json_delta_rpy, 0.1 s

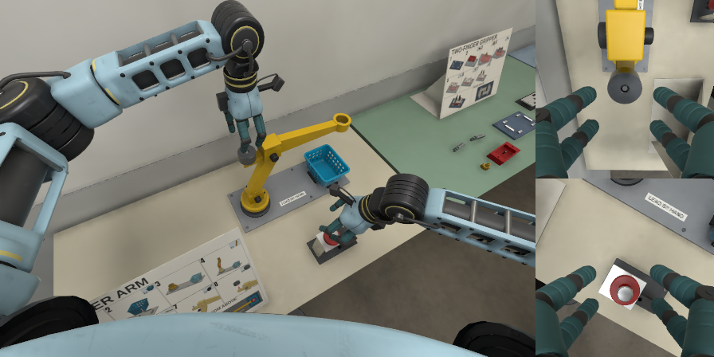R 359 -160 205, 17 30 -94, 87 -50 0, 49, tips 18 -34 131, 19 31 131, -19 35 131, -19 -35 131. L 494 76 374, -1 3 -100, -86 -50 -1, 52, tips 19 34 130, 19 -34 131, -19 -34 131, -19 34 131. Base. Head 3 57. Camera 124 3 764, 54 3 -84, 5 -100 0

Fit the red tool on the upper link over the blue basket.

{"right": {"position": {"x": 0.0, "y": 0.3, "z": -11.7}, "grip": 0.38, "thumb": {"thumb_x": 0.0, "thumb_y": 1.2, "thumb_z": 0.0}, "middle": {"middle_x": 0.0, "middle_y": -1.3, "middle_z": 0.0}, "ring": {"ring_x": 0.0, "ring_y": 1.3, "ring_z": 0.0}}}
